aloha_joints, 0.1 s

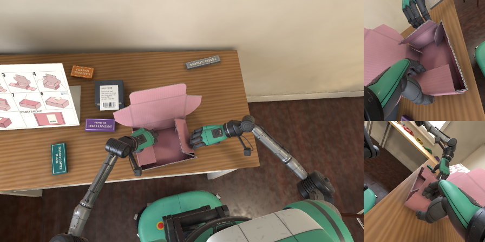R joints 24 41 -36 104 91 -65 -63, 392 -66 87, 1 29 -96, -1 96 29, 44, tips 15 18 124, 21 77 125, 4 77 125, -12 76 122, -28 79 109. L joints 28 51 -40 107 70 -61 -37, 438 161 66, 6 6 -100, -35 94 4, 75, tips 14 -3 124, 21 -88 126, 4 -99 126, -13 -93 121, -28 -93 108. Torso joints 301. Base. Camera 203 191 1105, 28 -19 -94, -23 -97 13
[0.492, 0.884, -0.694, 1.862, 1.230, -1.065, -0.654, 0.78, 0.014, -0.003, 0.124, 0.021, -0.088, 0.126, 0.004, -0.099, 0.126, -0.013, -0.093, 0.121, -0.028, -0.093, 0.108, 0.416, 0.711, -0.622, 1.815, 1.581, -1.143, -1.104, 0.46, 0.015, 0.018, 0.124, 0.021, 0.077, 0.125, 0.004, 0.077, 0.125, -0.012, 0.076, 0.122, -0.028, 0.079, 0.109, 0.301, 0.000, 0.000, 0.000]

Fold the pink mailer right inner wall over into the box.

[0.502, 0.872, -0.700, 1.849, 1.229, -1.075, -0.651, 0.60, 0.017, -0.033, 0.122, 0.021, -0.076, 0.126, 0.005, -0.092, 0.126, -0.012, -0.091, 0.122, -0.027, -0.093, 0.108, 0.497, 0.691, -0.723, 1.812, 1.408, -1.192, -0.964, 0.36, 0.015, 0.024, 0.123, 0.021, 0.073, 0.125, 0.004, 0.076, 0.125, -0.012, 0.071, 0.122, -0.028, 0.073, 0.109, 0.301, 0.000, 0.000, 0.000]
